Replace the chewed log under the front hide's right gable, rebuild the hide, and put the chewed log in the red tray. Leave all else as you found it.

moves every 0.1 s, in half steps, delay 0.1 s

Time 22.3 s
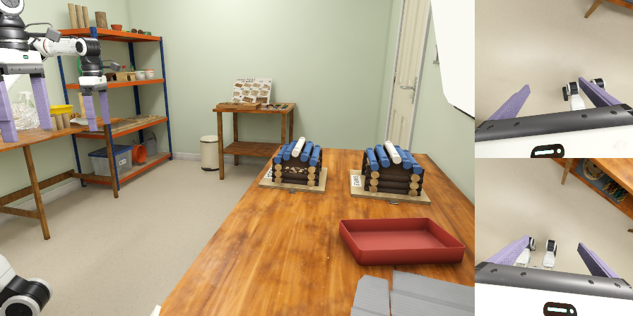C517 R385534415500600500509500400128e348480351 L376550519500600500509500400128e309481552

hold
B502500501
B509500503
B518500507
B527500510
B535500513
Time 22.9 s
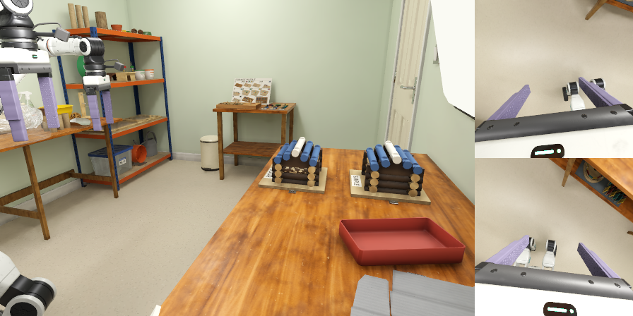C517 R391533417500600500511500401128e353480352 L380550521500600500511500401128e311481553

B542501516
B548501519
B554501521
B559501523
B563502524
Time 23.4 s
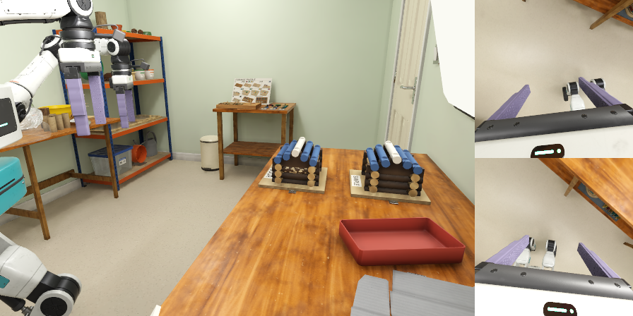C517 R418533429500600500518500402128e383480361 L400550531500600500518500402128e328481558

R501500502 B566502526
B567502526
B567501526
L498500501 B567501526
B566502526
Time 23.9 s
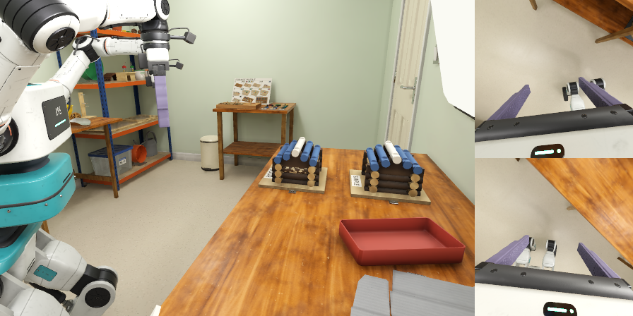C517 R455533449500600500528500404128e426480377 L427550549500600500528500404128e352481568

B563502524
B558501522
B553501521
B547501519
L500500500 B541501516
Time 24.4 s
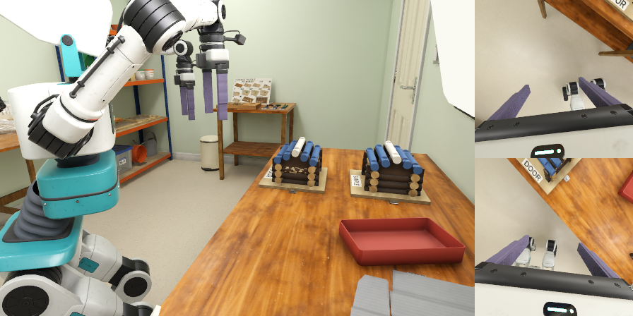C517 R486534469500600500536500407128e465480396 L449550566500600500536500407128e373481579

R499500498 B533500513
B525500510
B517500506
B509500503
B503500498
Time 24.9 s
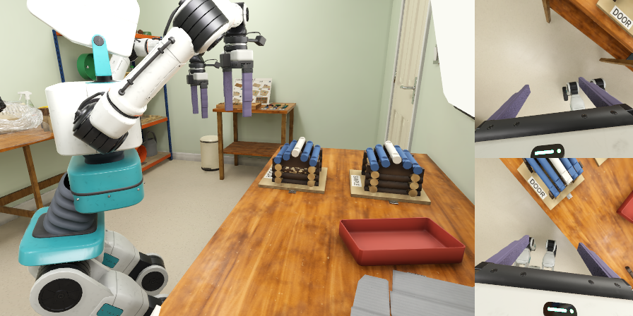C517 R500534479500600500540500408128e484480407 L459550575500600500540500408128e384481585

B501500490
B503500480
L502500499 B506500470
R502500499 L504500498 B509500461
B511499453
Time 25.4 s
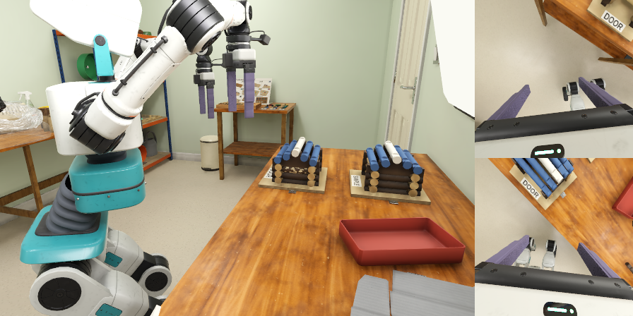C517 R502534472500600500533500406128e482480402 L468550570500600500533500406128e392481586

B512499445
L502500499 B513499438
R499500498 B514500433
B514499429
B515499425
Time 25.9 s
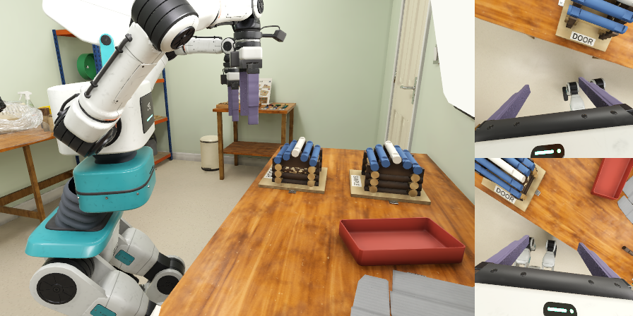C517 R507533448500600500510500401128e472480385 L497550551500600500510500401128e426481584

B516499423
B516499422
B516499423
R499500498 L499500498 B515499425
B515499428
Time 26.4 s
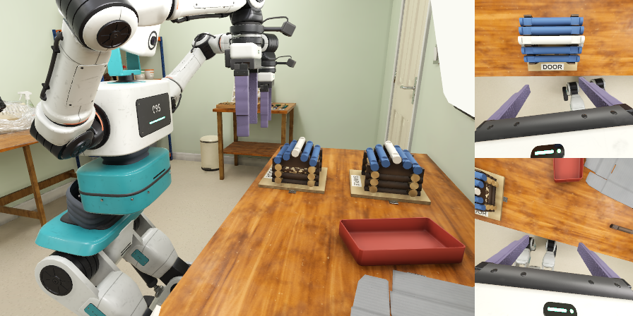C517 R505533416500600500480500402128e453480367 L526550518500600500480500402128e468481571

B514499432
B513499437
B511499444
B510499451
R501500502 L499500503 B508500459
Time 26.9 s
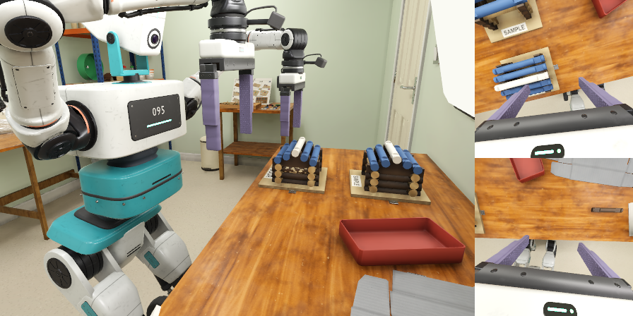C517 R496534391500600500457500410128e433480356 L542550485500600500457500410128e499481549

B507500468
B505500478
B503500488
R501500502 L501500502
hold
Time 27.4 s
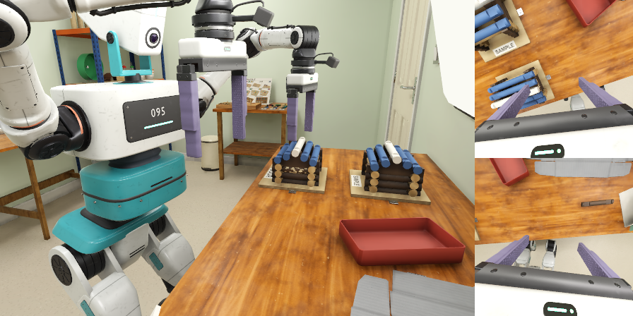C517 R492534383500600500449500414128e424480353 L546550471500600500449500414128e511481538

hold
hold
R502512486500508500496
R504524473500516500487
R503536458500524500500
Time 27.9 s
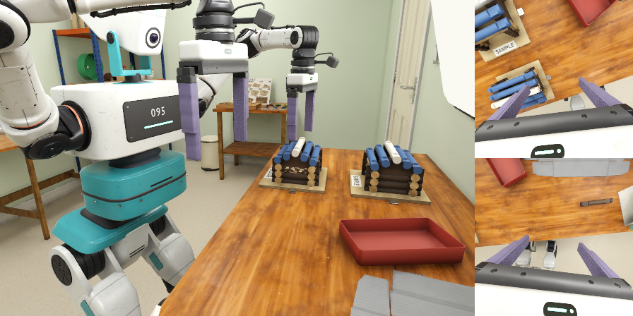C517 R492535381500600500445500416128e424480353 L546550472500600500449500414128e511481538

R504544446500532500481
R506550443500534500500
R506550443500534500491
R506550443500534500500e491518482
R507550440500534500491e493516486
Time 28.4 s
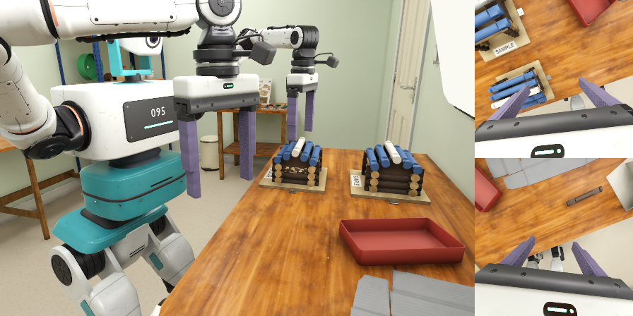C517 R494548366500600500422500437097e422486347 L546550472500600500449500414128e511481539

R506550441500536500500
R506550443500536500491
R506548443499534498500
R506550441497534499491
R507550440498534501500
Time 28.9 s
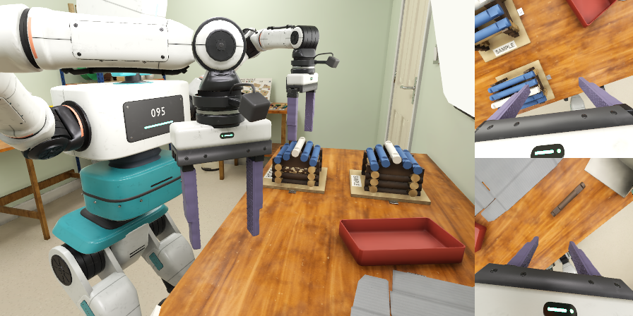C517 R495562350500600500406500467071e420492342 L546550472500600500449500414128e511481539

R507550440500534500491
R506550443499534498500
R506548443499534498491e506534486
R506548441500534500500e509536486
R506550441500534500492
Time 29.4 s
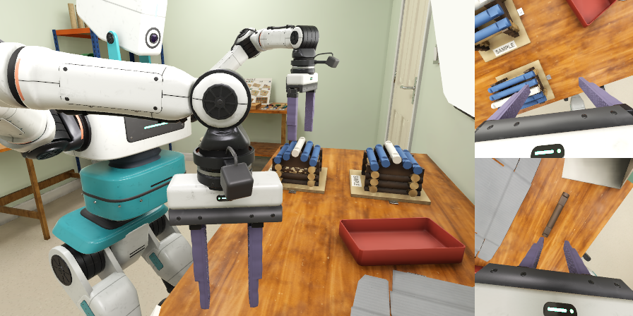C517 R497576333500600500400500500052e422500339 L546550472500600500449500414128e511481538

R506548443499534498500
R506546447500532500496
R505536457498524501500
R504524473497516499500
R503510487499508498500
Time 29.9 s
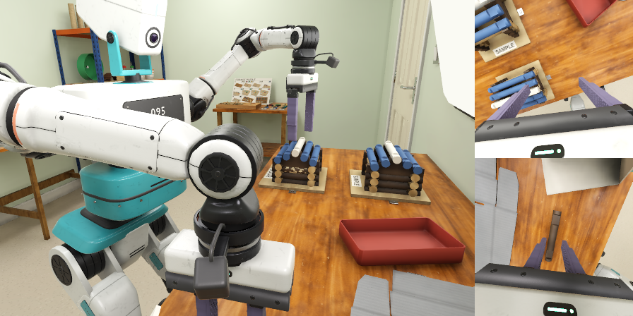C517 R498588319499600500404499527040e426508337 L546550472500600500449500414128e511481538

R500504496
R500500500500500500500
hold
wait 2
R504514503
R505530504
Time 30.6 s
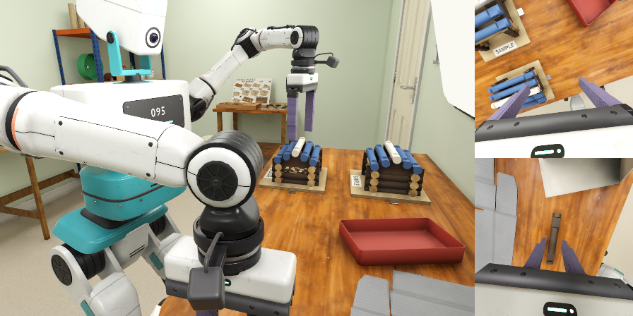C517 R498589318500600500405500530040e427509337 L546550472500600500449500414128e511481538

R502536504
R501534502500500500479
R500526500
R500518500
hold
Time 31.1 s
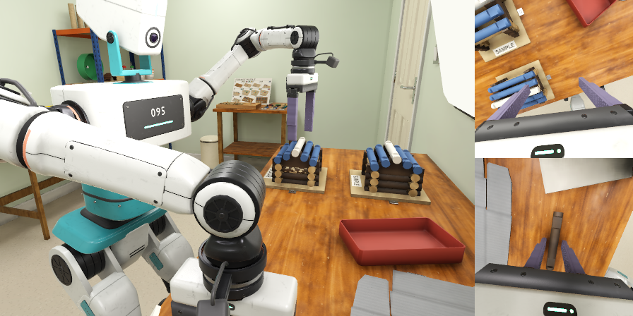C517 R499597319500600501404500530030e428513337 L546550472500600500449500414128e511481538

hold
hold
R498506501500500500494
hold
hold
R496498502498492501500
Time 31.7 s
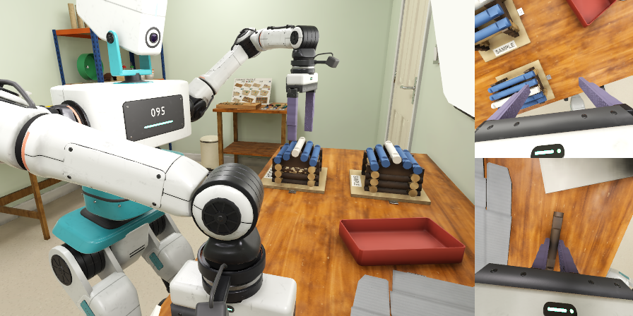C517 R499598319501600500405500530023e428513336 L546550472500600500449500414128e511481538

R495488503498484501500
R492472502500476500500
R491462505502468499500
R488460504501466502500
R488460504501466502500
